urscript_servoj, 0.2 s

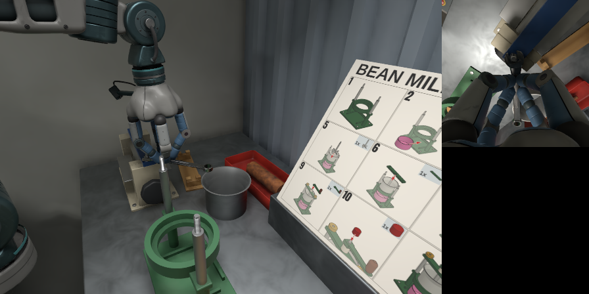R joints 37 -53 0 104 10 75 15, 512 -40 148, 3 -4 -100, 98 -17 3, 10, tips 0 -12 159, 15 0 158, 0 17 157, -13 0 156. Torso joints 519. Base. Camera 364 -529 431, 46 75 -48, 85 -53 -2
servoj([0.6529, -0.9176, -0.0056, 1.8211, 0.1785, 1.3072, 0.2632])
rq_move(240)
set_thumb([0.000, -0.012, 0.159])
set_index([0.015, 0.000, 0.158])
set_middle([0.000, 0.017, 0.157])
set_ring([-0.013, 0.000, 0.156])
set_torso([0.519])
set_base([0.000, 0.000, 0.0000])

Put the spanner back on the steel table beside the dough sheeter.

servoj([0.6542, -0.9055, -0.0097, 1.8228, 0.1664, 1.3190, 0.3254])
rq_move(255)
set_thumb([0.000, 0.015, 0.142])
set_index([-0.021, 0.000, 0.133])
set_middle([0.000, -0.013, 0.136])
set_ring([0.015, 0.000, 0.136])
set_base([0.000, 0.000, 0.0001])
